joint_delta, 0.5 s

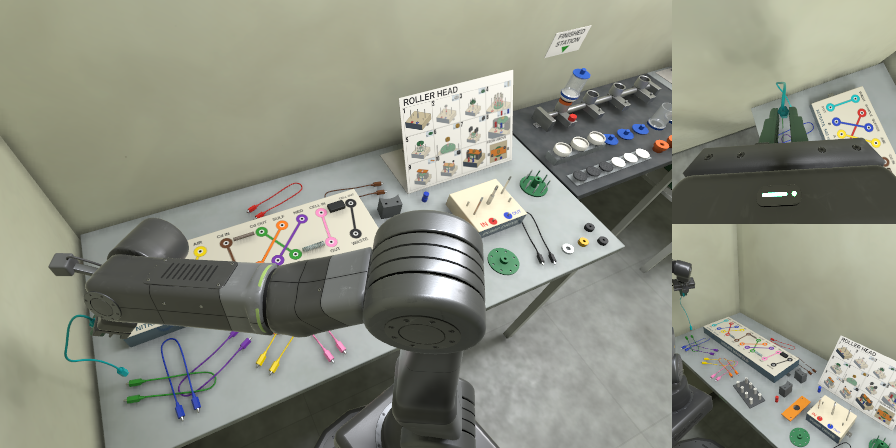R joints -42 22 82 17 43 -29, 494 371 348, 28 52 -81, 88 -47 0, 14. Torso joints 485. Base. Camera 58 265 1009, 45 -40 -80, -61 -79 5

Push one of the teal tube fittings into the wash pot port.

R500500500500500500486 B500500500
